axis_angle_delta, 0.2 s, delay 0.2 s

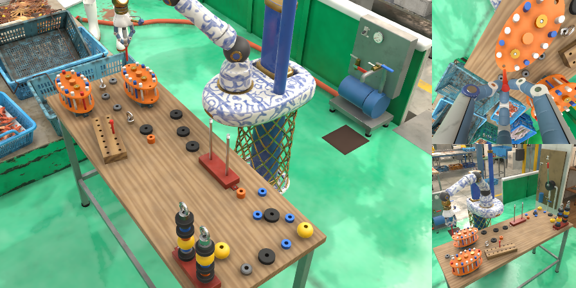R 334 -483 258, 1 0 -100, 99 13 1, 9, tips 0 -11 146, 13 9 146, -9 6 145. Base. Camera 1098 1300 1326, -44 -60 -67, -82 58 1

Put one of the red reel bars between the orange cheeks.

position: 0.0 -0.2 -1.1; rotation: 0.86 0.51 -0.02 2.6; gripper: 0.7; thumb: 0.0 1.9 -1.1; index: -2.4 -1.7 -1.7; middle: 2.1 -1.0 -1.4
base: 0.0 0.0 0.0
